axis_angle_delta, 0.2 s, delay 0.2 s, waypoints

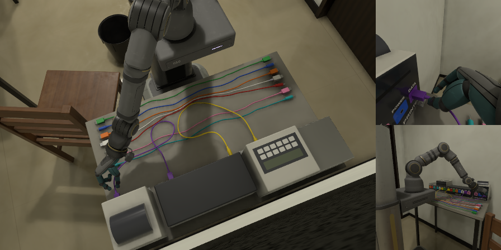R 503 -390 68, 66 -6 -75, -9 -100 0, 5, tips 13 26 105, 13 52 105, 5 36 62. Base. Camera 732 -176 974, -34 9 -94, 37 93 -5

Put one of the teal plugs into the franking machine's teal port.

position: -2.5 1.0 1.1; rotation: 0.04 0.13 -0.99 19.5; gripper: 0.7; thumb: 0.0 -0.1 0.0; index: 0.0 0.1 0.1; middle: 0.0 0.0 0.0
base: 0.0 0.0 0.0
